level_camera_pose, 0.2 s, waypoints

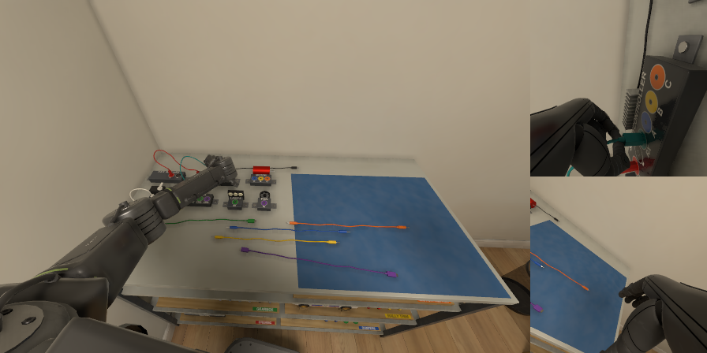R 472 313 114, 0 100 1, 21 -1 98, 81, tips 13 -10 103, 18 89 104, 3 90 105, -11 90 102, -24 88 86. L -237 575 589, -69 71 12, -8 8 -99, 0, tips 14 -34 88, 17 -43 88, 5 -38 53, -8 -36 47, -18 -35 43. Base. Head 13 46. Camera 623, 0 72 70, 100 0 0
R618578278500600501521499598081t500500500i500500500m500500500r500500500l500500500 L441644397431571512492508401000t500500500i500500500m500500500r500500500l500500500 B500500500 E500500

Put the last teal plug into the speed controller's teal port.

R618578279500600500521500598081 L440646397430571511491507401000t503487493i503512494r500501500l501501501
